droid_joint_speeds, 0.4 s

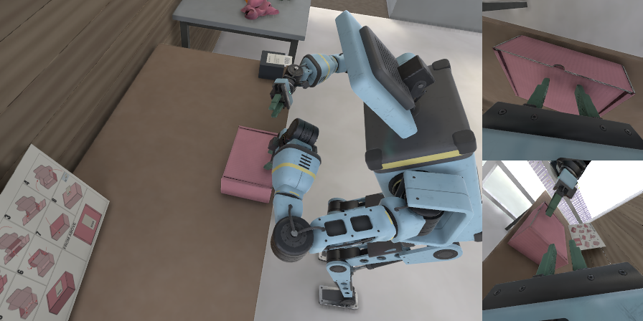R joints 74 67 -49 115 -30 36 -149, 490 -167 914, 23 97 -9, 36 0 93, 26. L joints 116 28 -75 123 -113 91 -91, 472 37 880, 37 -22 -90, 8 98 -20, 50. Torso joints 301. Base. Camera 478 802 1762, 8 -64 -77, -98 -19 6

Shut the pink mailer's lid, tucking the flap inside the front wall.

[0.00, 0.00, 0.00, 0.00, 0.00, 0.00, 0.00, 0.77, 0.12, -0.03, 0.11, -0.03, 0.17, 0.09, -0.01, 0.54, 0.000, 0.000, 0.000, 0.000]
